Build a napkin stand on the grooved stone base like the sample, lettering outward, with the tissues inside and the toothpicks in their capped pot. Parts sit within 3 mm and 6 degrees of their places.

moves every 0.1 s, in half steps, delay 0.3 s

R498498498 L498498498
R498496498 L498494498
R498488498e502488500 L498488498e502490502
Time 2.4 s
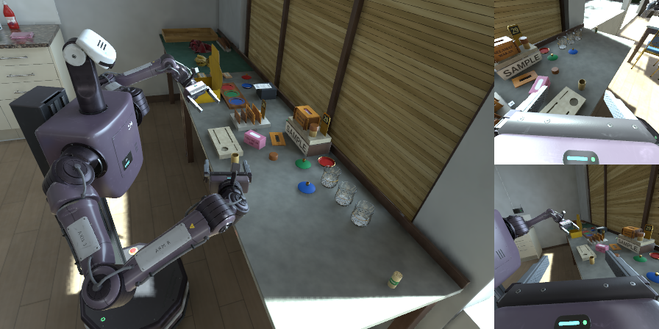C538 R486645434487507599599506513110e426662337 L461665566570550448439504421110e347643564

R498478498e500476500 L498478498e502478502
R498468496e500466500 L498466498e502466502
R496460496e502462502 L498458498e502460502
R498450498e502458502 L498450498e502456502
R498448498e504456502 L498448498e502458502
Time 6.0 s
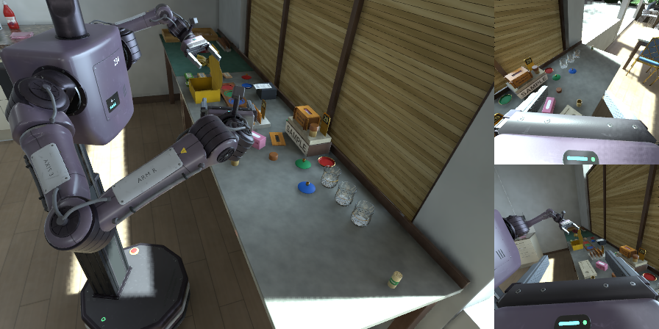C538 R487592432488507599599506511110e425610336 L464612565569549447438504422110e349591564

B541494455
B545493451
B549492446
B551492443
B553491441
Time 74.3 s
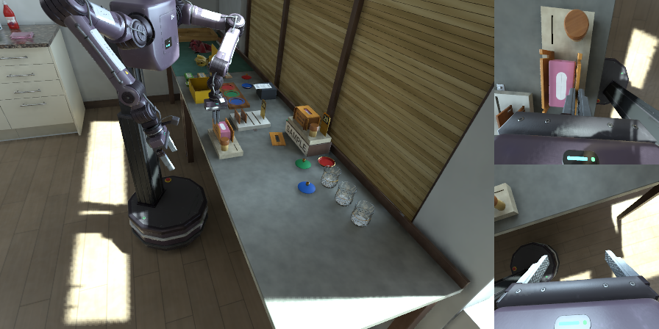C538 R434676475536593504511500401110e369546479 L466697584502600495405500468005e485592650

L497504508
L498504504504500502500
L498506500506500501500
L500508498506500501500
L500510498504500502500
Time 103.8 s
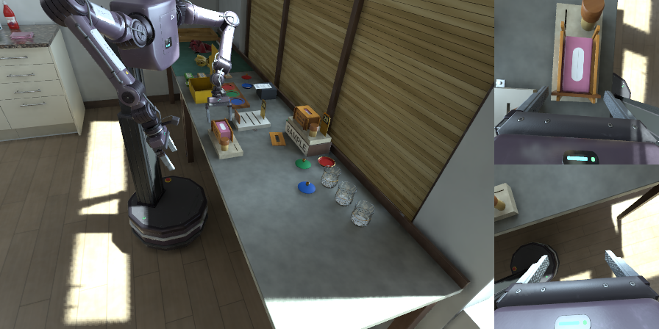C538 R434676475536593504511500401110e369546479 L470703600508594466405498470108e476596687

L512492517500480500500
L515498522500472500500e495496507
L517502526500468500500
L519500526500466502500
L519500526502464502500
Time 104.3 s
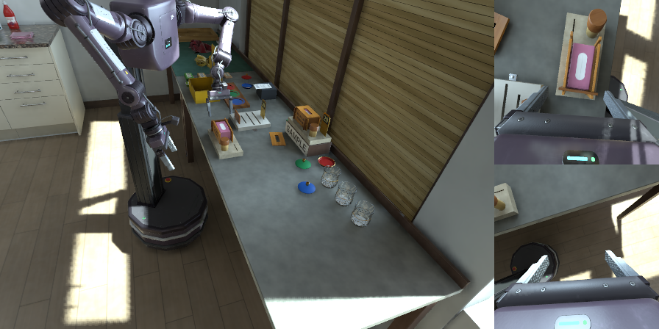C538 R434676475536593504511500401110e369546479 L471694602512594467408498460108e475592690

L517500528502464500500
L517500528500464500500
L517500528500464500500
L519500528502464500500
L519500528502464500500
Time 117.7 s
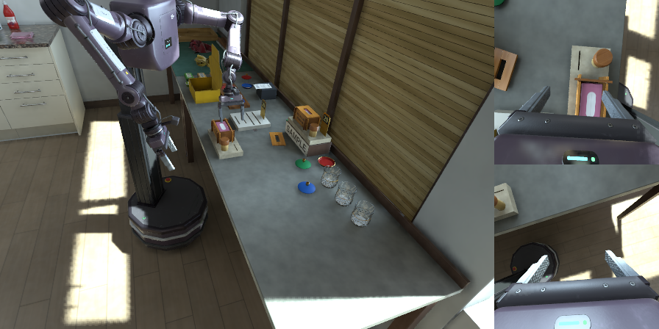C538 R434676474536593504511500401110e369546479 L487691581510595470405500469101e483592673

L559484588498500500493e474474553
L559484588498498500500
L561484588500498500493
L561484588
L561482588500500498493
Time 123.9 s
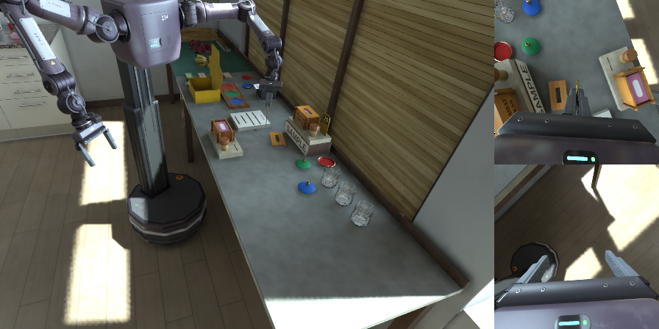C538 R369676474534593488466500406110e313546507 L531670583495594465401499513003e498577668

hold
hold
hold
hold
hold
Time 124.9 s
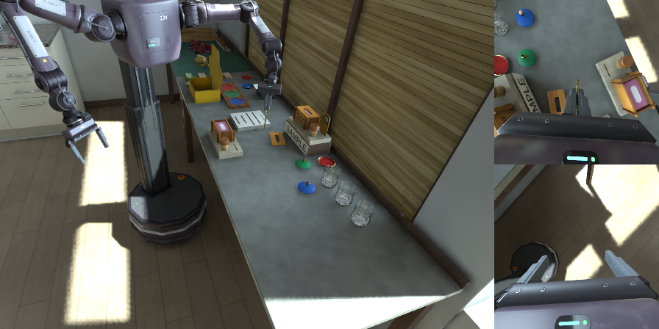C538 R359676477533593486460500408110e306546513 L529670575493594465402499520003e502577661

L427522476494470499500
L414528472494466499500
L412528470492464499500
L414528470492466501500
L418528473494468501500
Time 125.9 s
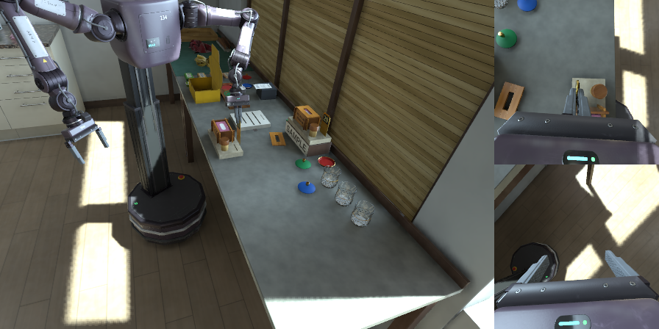C538 R359676477533593486460500408110e306546513 L496683562512590458404500473003e502586658

hold
hold
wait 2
L500498502
hold
hold
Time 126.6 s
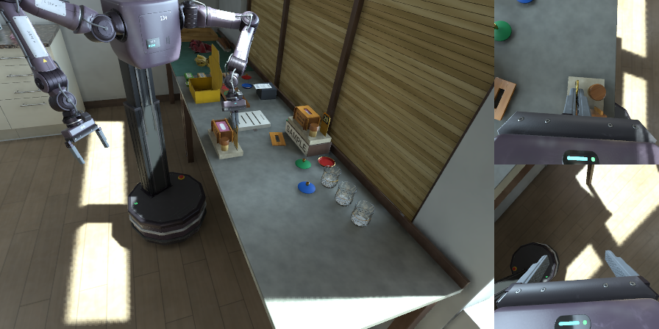C538 R359676477533593486460500408110e306546513 L492689562514590458405500468003e503590655

hold
L500502502
L500506502500498500500
L500510502
L498510504
L499506508
L499502508500500500500
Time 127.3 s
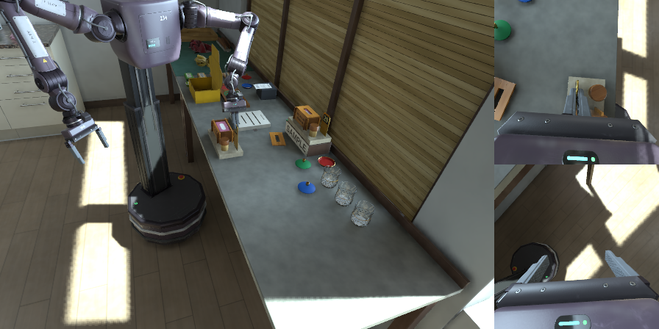C538 R359676477533593486460500408110e306546513 L493690561514590458405500468003e503590654

L502502500506500503500
L505506491513500505500
L507508489513500505500
L507508493510500503500
L506506497
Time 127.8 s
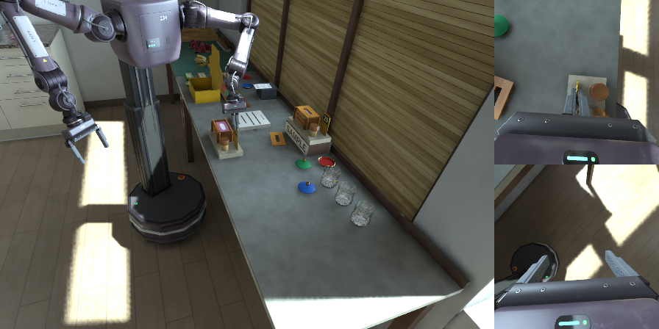C538 R359675477533593486460500408110e306546513 L493692561512591461405499468003e503591653

L502504502
hold
L502500504
hold
hold
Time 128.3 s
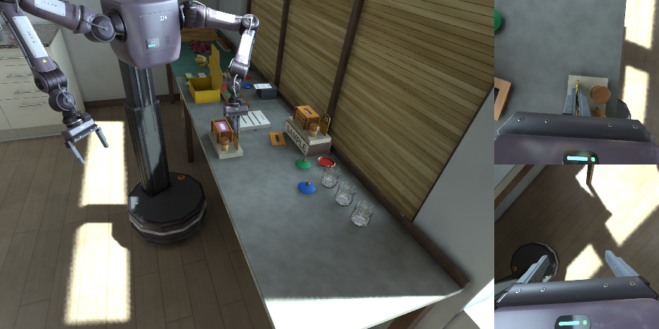C538 R359676477533593486460500408110e306546513 L494694559510594467405499468003e503591646

L502502504500500498516
hold
hold
hold
hold
hold
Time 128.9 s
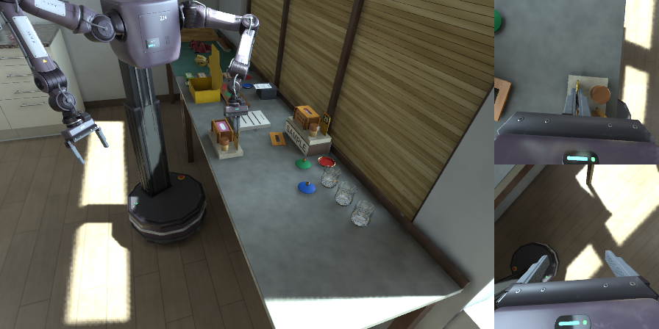C538 R359676477533593486460500408110e306546513 L494694560510594467405499468003e503591646

hold
hold
hold
hold
hold
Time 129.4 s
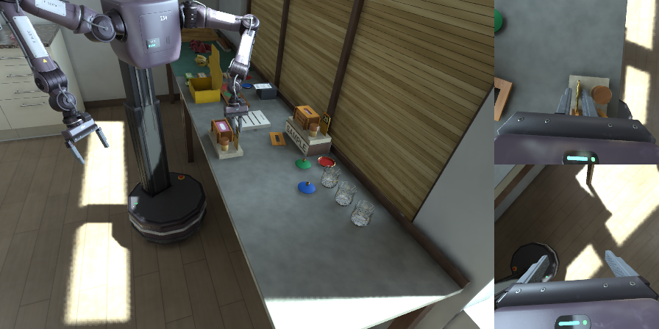C538 R359676477533593486460500408110e306546513 L494695560511594467405500468019e503591646

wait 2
L498482502
L500462502
L500446502
L500438504500500500540
L505440505500500500540
L513452511500502500540
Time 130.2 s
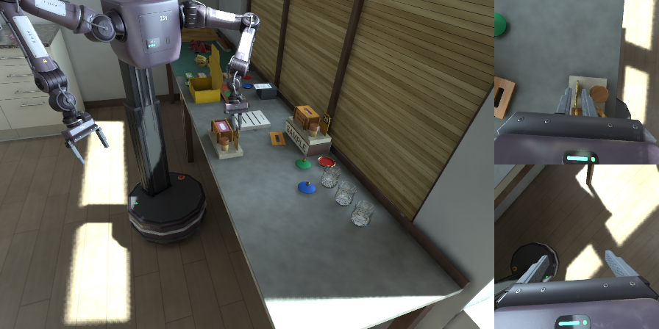C538 R359676477533593486460500408110e306546513 L494690560511594467405500468019e504590647

L528476517500504500540
L543504527500506500540
L559530537500508500540e495500529
L572544544500510500531
L578548547500510500500
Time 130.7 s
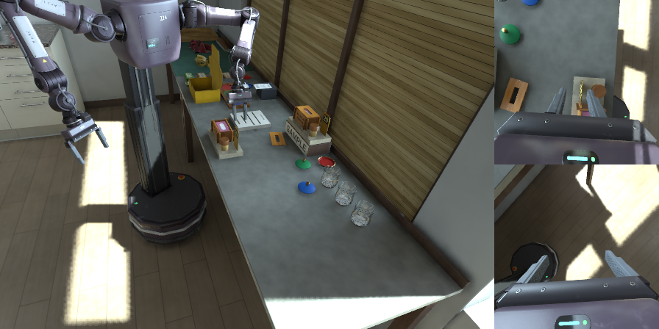C538 R359676477533593486460500408110e306546513 L497678561510594466405500469040e503584653

L578552549502510500500
L580550547500510500500
L580550547500510500500
L580552549500510498500
L580550547500510498500
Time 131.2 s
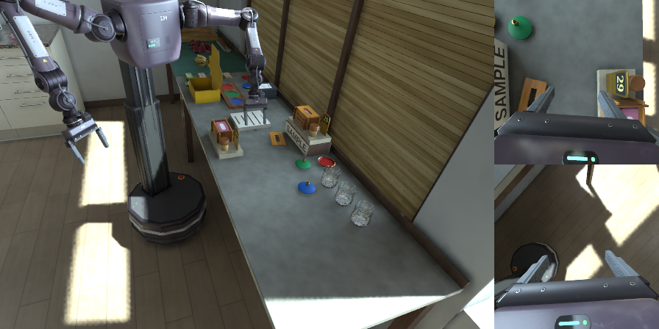C538 R359676477533593486460500408110e306546513 L519691574507594466402500479085e502586660

L578550547500510500500
L576548543500510500500
L563546537500508498500
L545542527500506498500
L524538517
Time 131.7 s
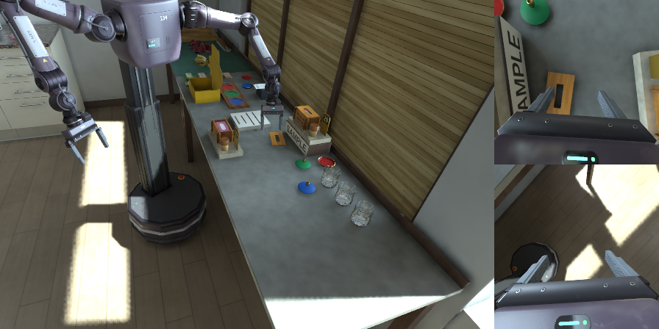C538 R359676477533593486460500408110e306546513 L542705586503594466401499489085e502592657

L507532507
L500518502
L500506500500500500500
hold
hold
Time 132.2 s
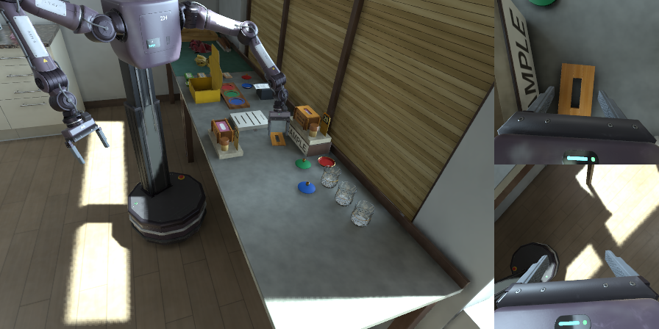C538 R359676477533593486460500408110e306546513 L550716591502594466400500493085e502600650

hold
L498508504
L498520504
L496522502
L498518500
L500510502
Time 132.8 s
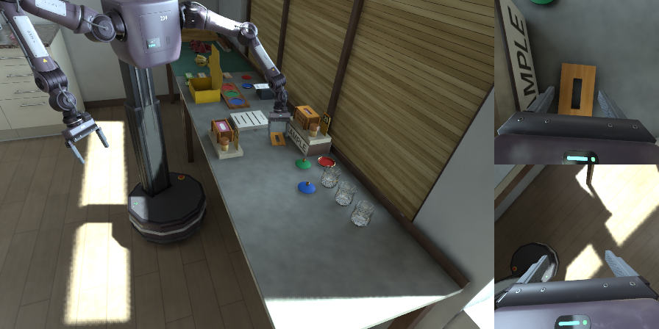C538 R359676477533593486460500408110e306546513 L551717591502594466400500493085e501601648

hold
hold
L498498502502500500495
hold
hold
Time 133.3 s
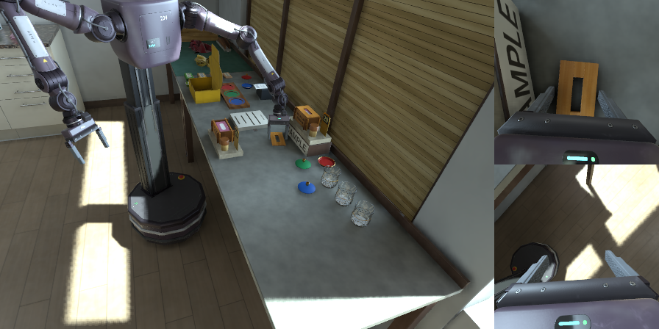C538 R359676477533593486460500408110e306546513 L550722591502594466400500493085e500604646

hold
hold
L498498500498500498495
hold
L498498502500500500495
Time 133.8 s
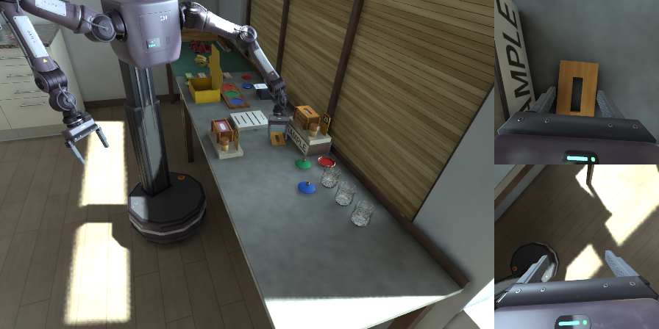C538 R359676477533593486460500408110e306546513 L550722591502594467400500493080e500604646

hold
hold
hold
L498498502500500500495
hold
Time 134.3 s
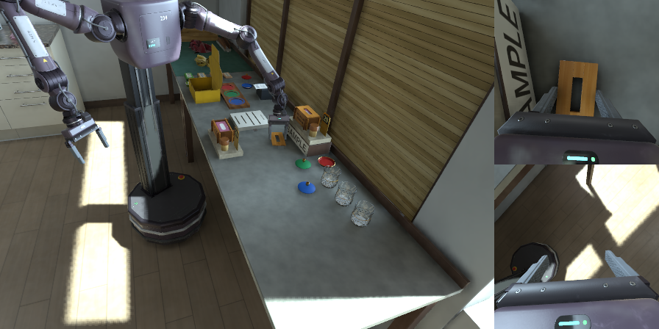C538 R359676477533593486460500408110e306546513 L550722591503594466400500493073e500604646

hold
L498480502
L494462501
L480456498500498500500
L459456495500496500500e506460534
L439450491500492500500
L422444487500490500500
L414442486500492500500
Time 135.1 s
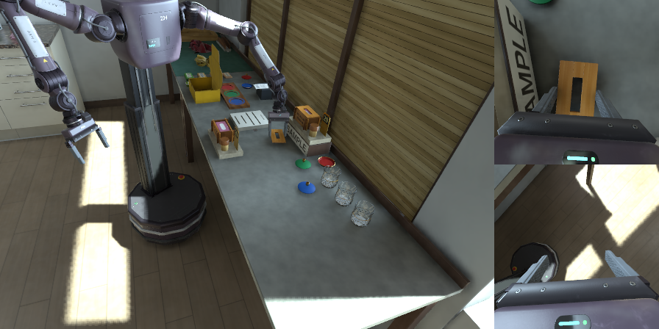C538 R359676477533593486460500408110e306546513 L550717591503594466400500493073e502599651

L414442486500492502500
L414442484500490502500
L412442484498490500500
L412442486498492500500
L410444490500492502500
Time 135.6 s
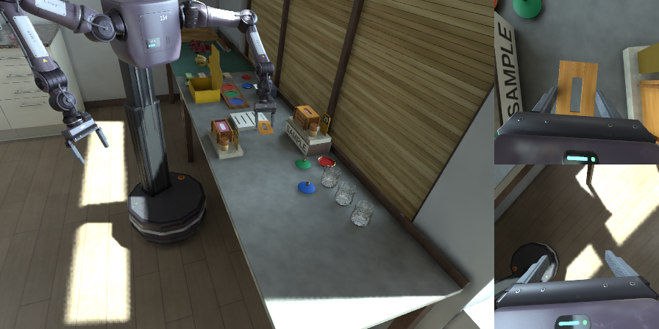C538 R359676477533593486460500408110e306546513 L528701587506594467401501484073e500589665

L409446495500492502500
L408450503500492500500
L405454511500492500500
L405460517500492500500e497490508
L412476520500494502500e498494500
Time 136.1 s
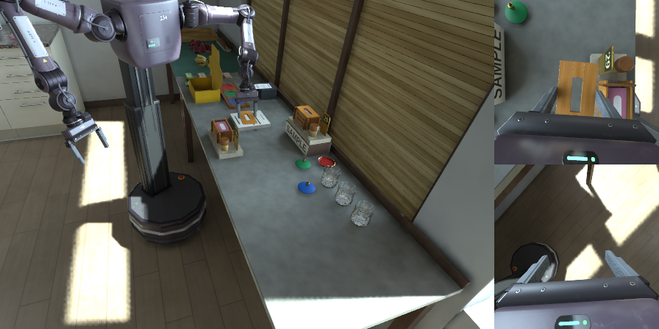C538 R359676477533593486460500408110e306546513 L504685584509594467403500475073e497585674

L422496519500496502500e501502492
L439528515
L459554511500498500500
L481570506
L493574505
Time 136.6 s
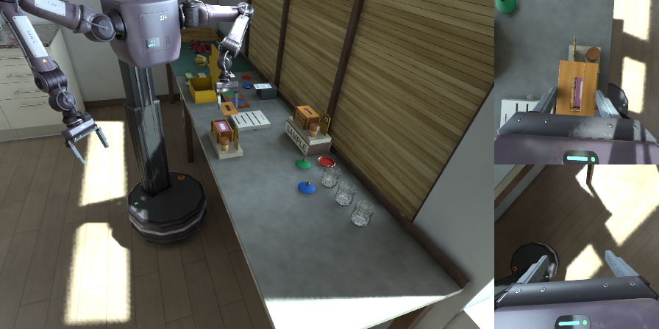C538 R359676477533593486460500408110e306546513 L479677588511594468405500469073e496584676

L496560504
L498538504
L500518504
L500504502
hold
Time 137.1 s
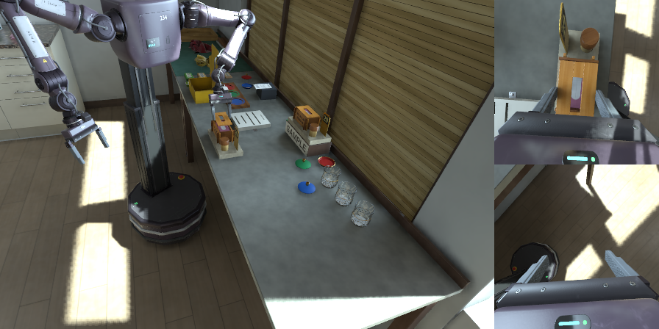C538 R359676477533593486460500408110e306546513 L474694589511594468405500468073e498591671

hold
hold
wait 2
L501500494
L505502487
L504504485500498500500
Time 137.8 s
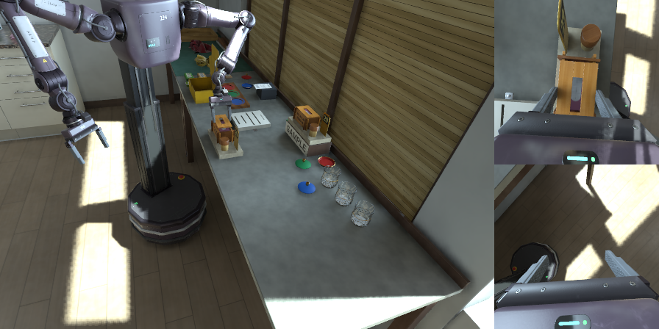C538 R359676477533593486460500408110e306546513 L474697589511594468405500468073e498592670

L503504490
L502506496
L500508500
L500510502
L500510504
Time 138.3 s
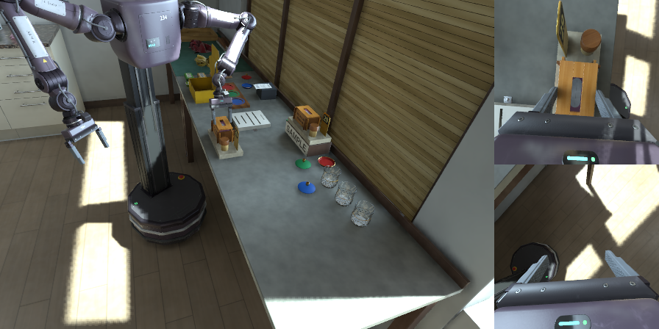C538 R359676477533593486460500408110e306546513 L475698586511594468405500467073e499593667

hold
L498502502
hold
hold
L500500502
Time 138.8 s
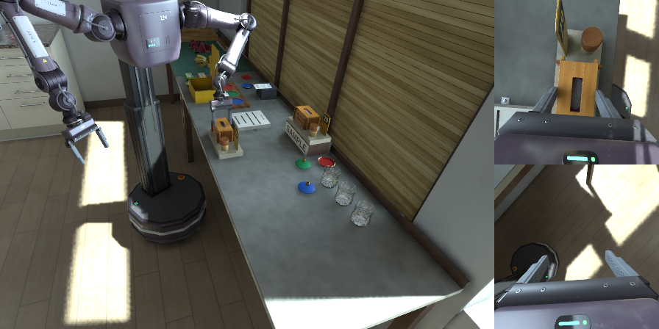C538 R359676477533593486460500408110e306546513 L475700586511594468405500467073e499594666

hold
L500500502500500500515
hold
hold
hold
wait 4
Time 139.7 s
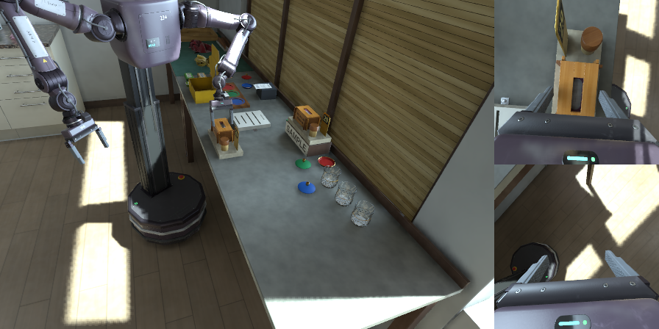C538 R359676477533593486460500408110e306546513 L475700586511594468405500467088e499594666

L498482502e502490502
L500460502500500500522e503478506
L500438502
L500420502
L500408502
L500402502
L500408504
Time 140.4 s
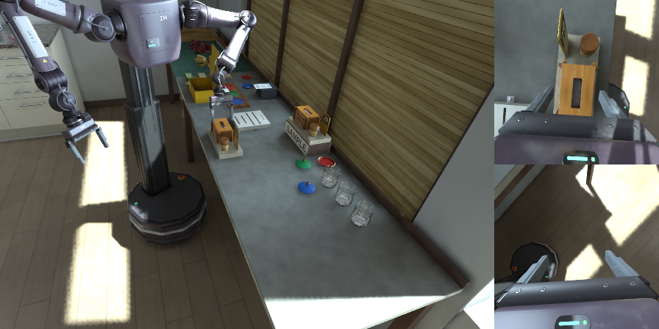C538 R359676477533593486460500408110e306546513 L475692586511594468405500467093e499590668

L500420502
L500442502e500474500
L500462502e502480498
L500480502
L498494502
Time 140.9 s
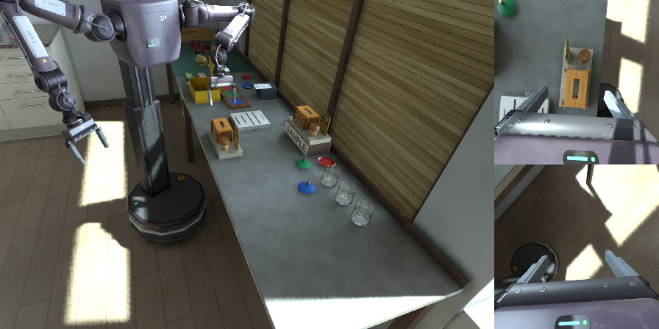C538 R359676477533593486460500408110e306546513 L475667586511594468405500467110e498582673

hold
hold
hold
hold
hold
